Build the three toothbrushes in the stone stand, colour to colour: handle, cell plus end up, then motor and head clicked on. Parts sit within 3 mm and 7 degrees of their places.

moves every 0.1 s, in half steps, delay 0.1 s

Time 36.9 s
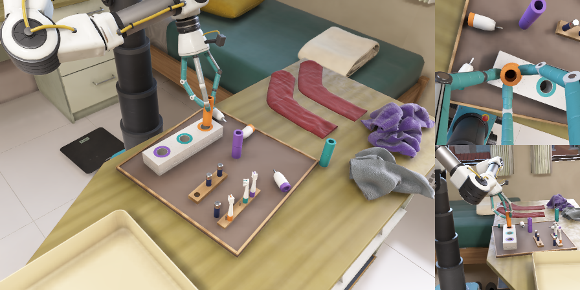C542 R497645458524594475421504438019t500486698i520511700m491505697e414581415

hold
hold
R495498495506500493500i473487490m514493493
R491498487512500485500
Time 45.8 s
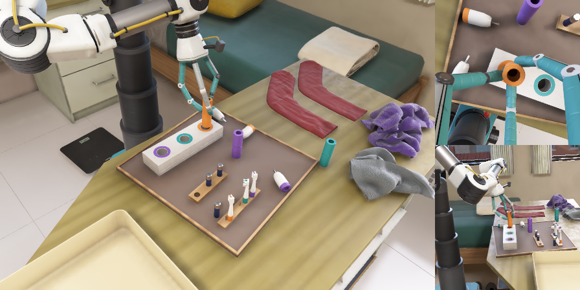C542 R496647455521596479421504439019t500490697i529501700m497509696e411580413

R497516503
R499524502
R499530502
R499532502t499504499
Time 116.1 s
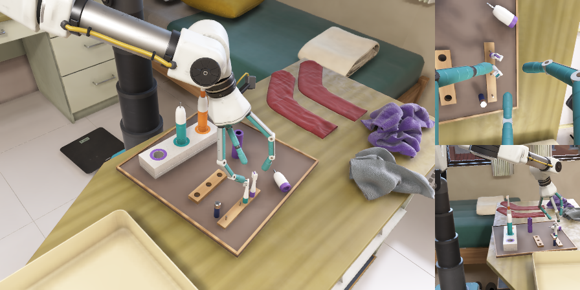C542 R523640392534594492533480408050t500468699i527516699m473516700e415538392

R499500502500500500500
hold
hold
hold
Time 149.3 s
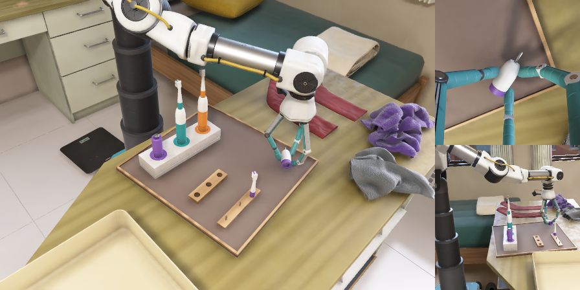C542 R552662426502600500600498494029t500480699i518512698m482513698e462573437

R489444503496452482500m518483492
R489444503495450482500
R487444503493450481500
R484444504492450483500i481482491
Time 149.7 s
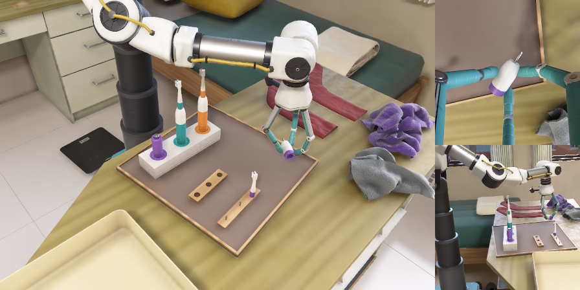C542 R551654426512599500598489519029t500480699i518511698m482512698e453577430

R482446504490450483500
R481446503490452483500m517483493
R481448501488452482500
R479448502486452484500
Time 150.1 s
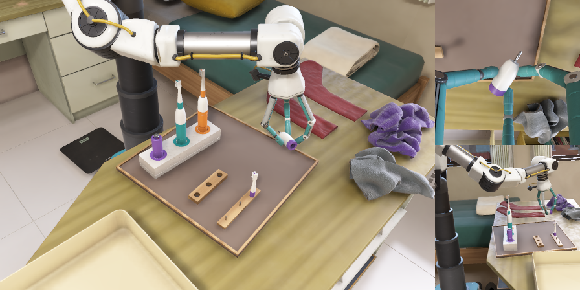C542 R550646426521598499588481545029t500479699i518511698m482512698e444578424

R477448502484452483500i482482492m517483493
R474450503482452483500
R472450503482452483500
R472450503481452485500
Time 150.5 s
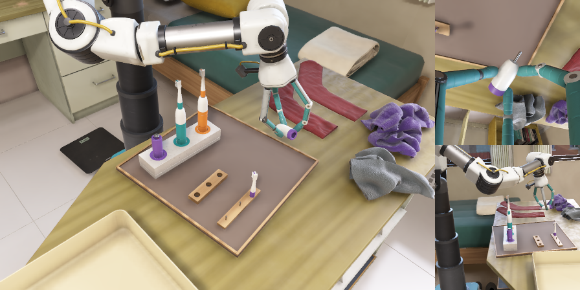C542 R547638426531595498571479567029t500479699i518510698m482511698e436577418

R470452502479454484500
R470452502477454485500i482482492m515483493
R468454502477454485500
R466454501475456485500
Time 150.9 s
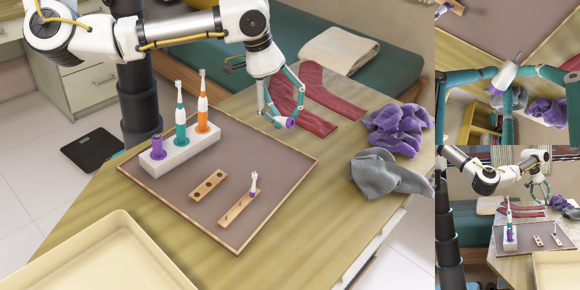C542 R543630426540592496550481584029t500479699i518510698m482511698e427575413

R465456501475456485500
R463456500473456484500
R462458502473456486500i483481492
R460460502471456486500
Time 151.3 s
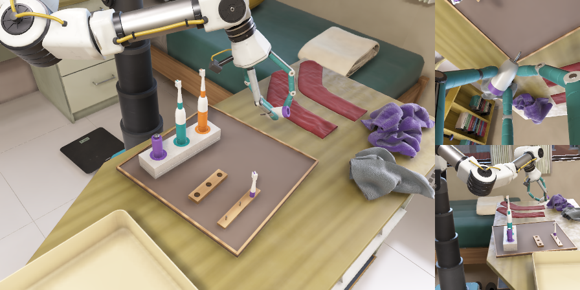C542 R538623425548588495528491596030t500479699i518510698m482511698e418573408

R460460502470458488500
R460462502470458488500i483482492m514483494
R458462501468460487500
R458464501468460487500
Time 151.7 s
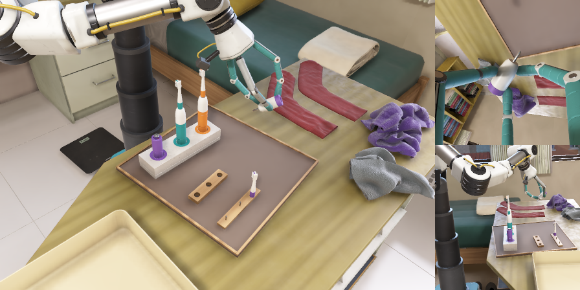C542 R533617425555583493505505600030t500478699i518509698m482511698e408569404

R454466502466460487500
R454468502466460489500
R454468502466460489500i484481492m513483494
R454468500464462488500
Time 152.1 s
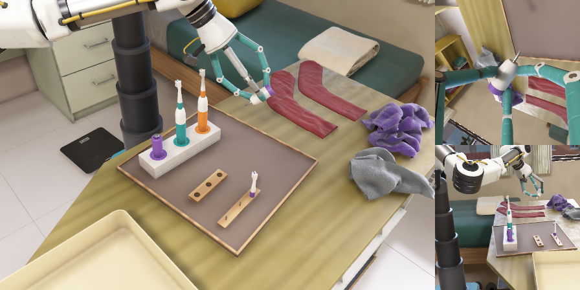C542 R526612424563577492485523596030t500478699i518510698m482511698e398565402

R452470500464462488500
R450472501464464488500
R448476500464464488500
R448478502461464490500
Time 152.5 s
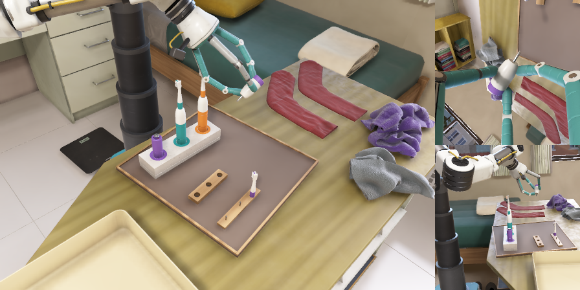C542 R520607424569572491468542585030t500478699i518509698m482510698e386559400

R448478500459464489500
R448480500459466489500
R448482500459466489500i485481492m512483494
R448484500459468489500
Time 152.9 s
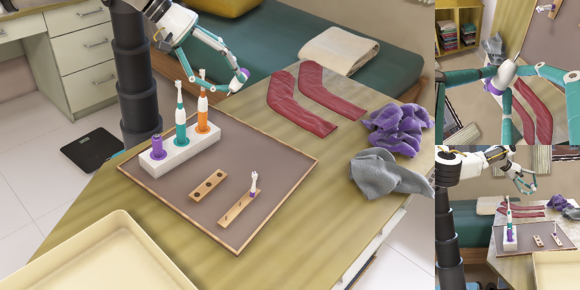C542 R512603423575565490457560567030t500478699i518509698m482510698e374553400

R446484502459468489500
R446488500458468489500
R444490499458468489500
R444494501458470489500
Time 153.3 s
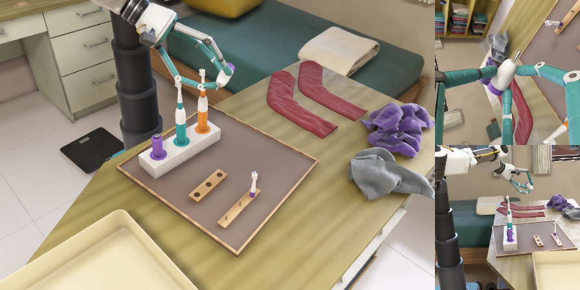C542 R504601423580559490451575544030t500478699i518509698m481510698e363546402

R444496499457470490500i486481493m511483495
R446498502457472490500
R446500500455472490500
R446504502456472488500
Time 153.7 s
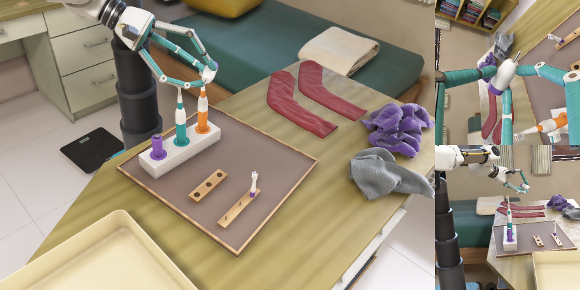C542 R496600422585552490450585517030t500478699i518509698m481510698e352539405

R446508502458474489500
R456508503465478491500e450472532
R468506502472484495500m511482494e456492532
R479504502478488496500e465504530
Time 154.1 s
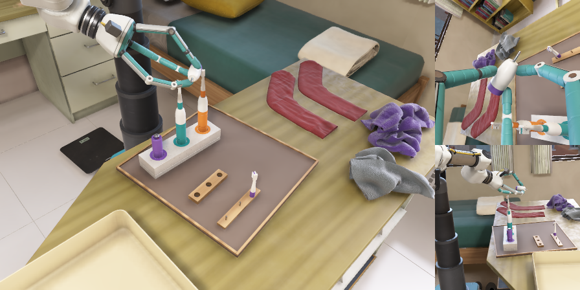C542 R488600422589544492455589491030t500478699i518509698m481510698e343533410

R482504499483492495500e467506528
R484504500485492496500e470506527
R484504500485492496500e472504526
R481506501483492495500e474506528
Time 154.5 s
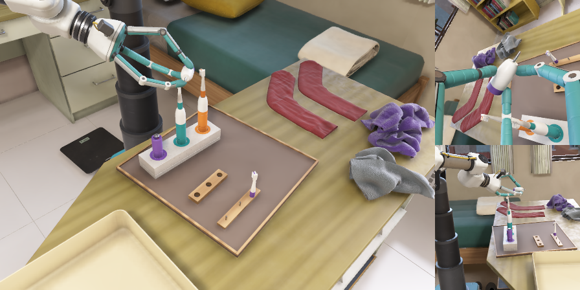C542 R484601422591541493458588479030t500477699i518509698m481509698e338534414

R479510501479490494500e471506530
R477512500475488493500e468508533
R473516499473488493500
R469520498467484491500
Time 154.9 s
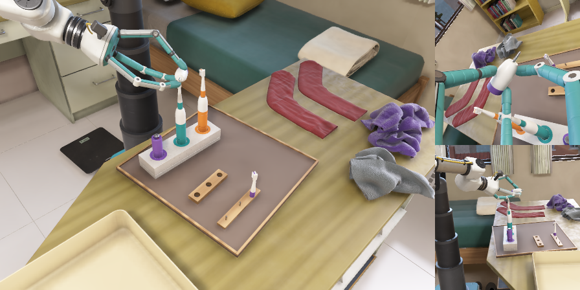C542 R481602422592538493462587468030t500477699i518509698m481509698e334536418

R463528498459482489500
R461534498454480487500
R461538500452480485500
R463542498452482485500
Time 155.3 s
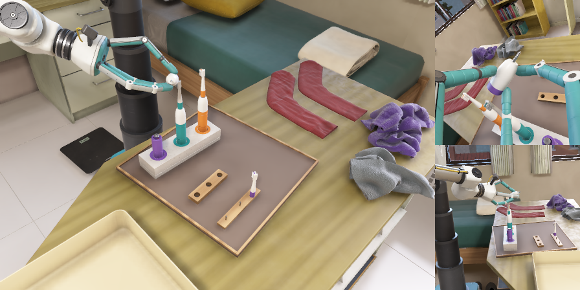C542 R476606421595532495470580448030t500477699i518509698m481509698e329538424

R469540500456484486500
R479530501
R489516503483494495500
R497504503
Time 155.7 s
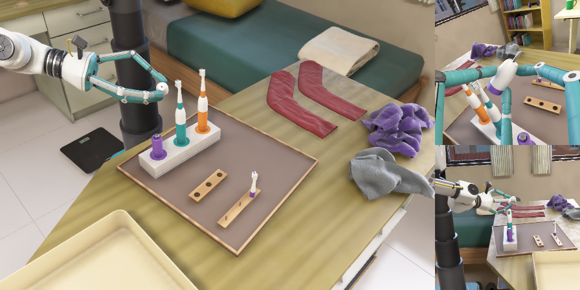C542 R471611421597524497481567429030t500477699i518509698m481509698e326544430

hold
hold
hold
R494514500486494496500
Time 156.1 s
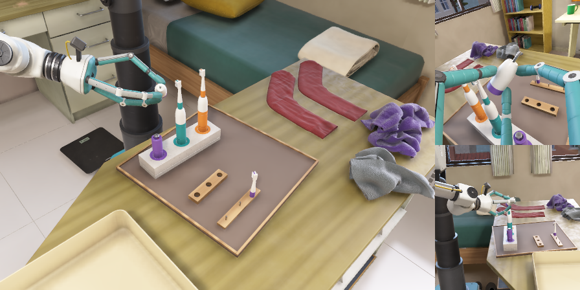C542 R470612421597523497482565427030t500477699i518509698m481509698e326544430

R487530501471490492500
R482544499458486487500
R481550501452486485500
R483552502450486484500
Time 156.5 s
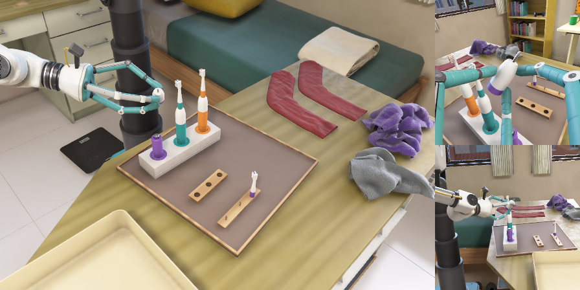C542 R468616421598519499489555417030t500477699i518509698m481509698e327546431

R485554500450486484500
R487554501451486483500
R490556499451488483500
R494556500451490483500
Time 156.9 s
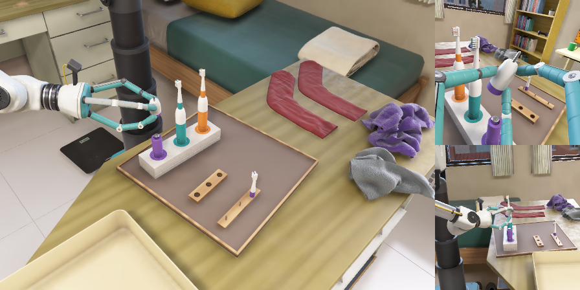C542 R466624421599511503499532405030t500477699i518509698m481509698e329553432

R496554501453490483500
R498550501459492485500
R499544502466494489500
R499530502
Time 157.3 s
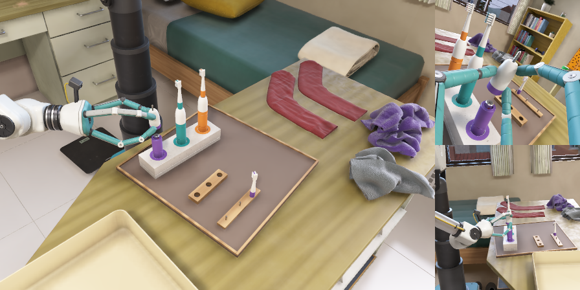C542 R465632420600502506506508400030t500477699i518509698m481509698e335561431

R501516504488498497500
hold
hold
hold
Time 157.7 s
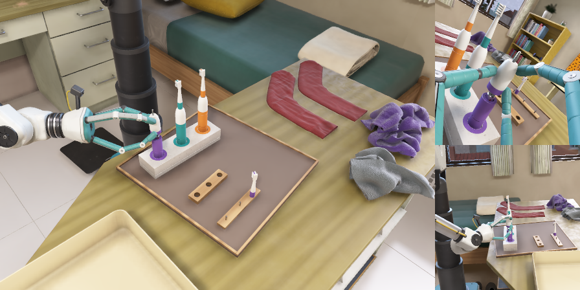C542 R465635421600501507507501400030t500477699i518509698m481509698e338565430

hold
R501498502493500502500e503492490
R501500504486500505500e504488486
R501504504
R501508502e507496489
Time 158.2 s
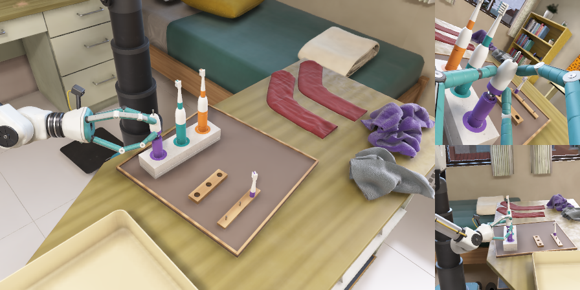C542 R465636421600502507507497400030t500477699i518509698m481509698e338564429

R501512502e511504491
R501514502e513508491
R501512502e510506494
hold
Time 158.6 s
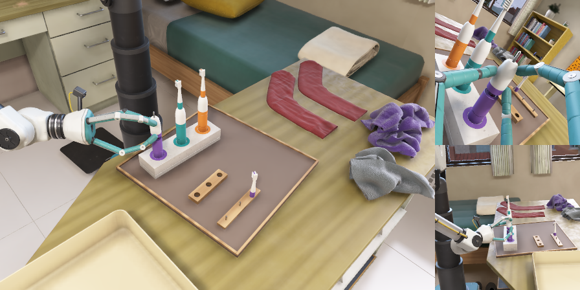C542 R465638421600503507507495400030t500477699i518509698m481509698e339564428

hold
hold
hold
R500512500506500500500t500539484i475475487m524477488e510506494
R501524498514500502500t500544480i469472482m530473483e519514491
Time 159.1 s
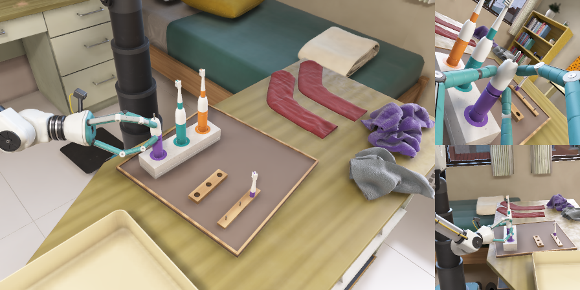C542 R465639421600503507507495400030t500477699i518509698m481509698e340564427

R501534496520500501500t500542482i469471482m530473483e526518488
R499540496520500503500t500539484m527471484e528518489
R499540498515500504500m524471484e523516492
R496536499t500538485i457478478m535477481e517510492
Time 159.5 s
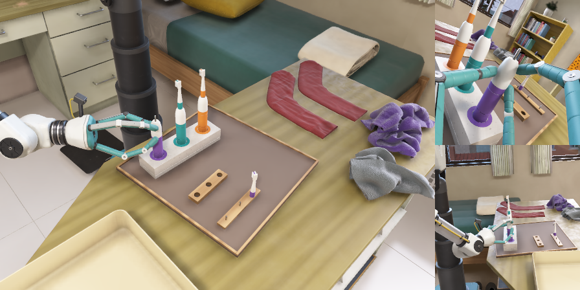C542 R466641420600500507507505400027t500478698i520507698m488510697e343566426

R495520503497500505500e508494488
R495502503488502507500e498478483
R496484501482502505500i466477480m522478485
R498478501482502504500
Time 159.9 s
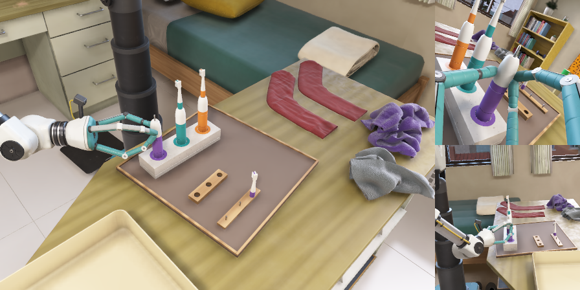C542 R466641421600501508508505400018t500478698i508510696m500510693e345566424

R498480501
Ri472476482m522477485
hold
hold
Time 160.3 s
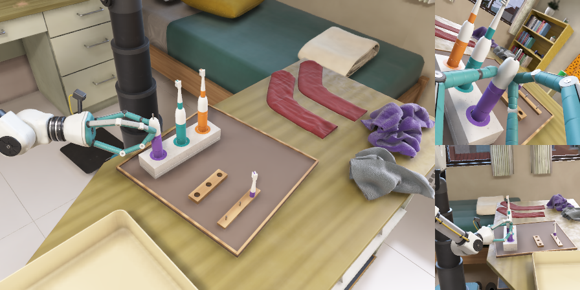C542 R465639420600503507507499400017t500478698i506511696m498511694e343562422

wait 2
R501506502t500520494i486487493m512488494
R501514502t500501500i500500501m501500500e511510497
Rt500499500i501500500m499500500e512506493
R499504502t500499500i501500499m499501500
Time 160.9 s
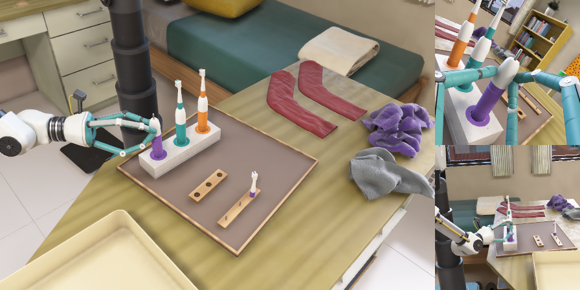C542 R466640420600503507507499400019t500477699i507511697m498511694e344563422

Rt500499500i501500499m499501500
Rt500498499i502500499m498501500
Rt500491500i515505501m485505503
R497494503t500490500i518504502m482504504
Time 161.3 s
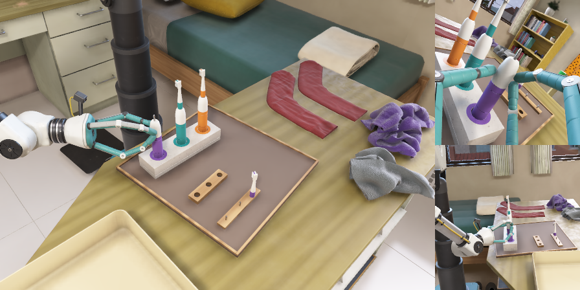C542 R466640420600503507507499400023t500474699i509513696m496512694e345563421

R483482502t500494501i514503503m483503504
R466466501499500502500t500500501m490500503
R451444497503506511500t500503501i502500501
R448426492509510521500m497500500
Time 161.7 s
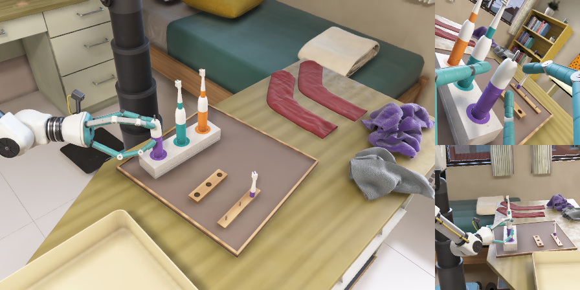C542 R464639420600503507507499400050t500466699i527517699m476516699e343560421

R476416483514516531500i500499500m499500500
R515418475517518536500m499500500
R558428470519520538500
R587444468521522539500
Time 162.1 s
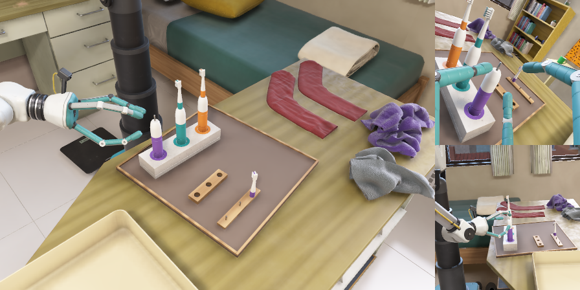C542 R459628417599516500499505400050t500468700i527516699m473516699e337542418

R606458469521524539500
R611470472522524541500
R605478481519520536500
R590486487518516532500e508608538
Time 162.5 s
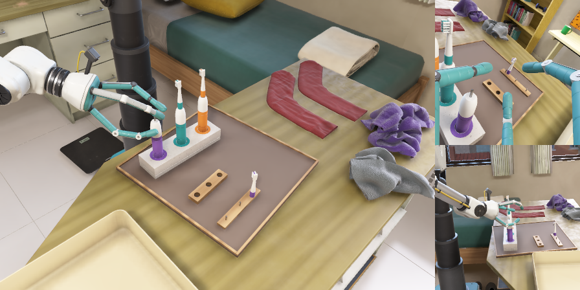C542 R473623410593537491485514402050t500468700i527516699m473516699e338538416

R575492491515514527500e514624547
R578492486515516529500e541632538
R593494478515520535500
R609498472518524540500
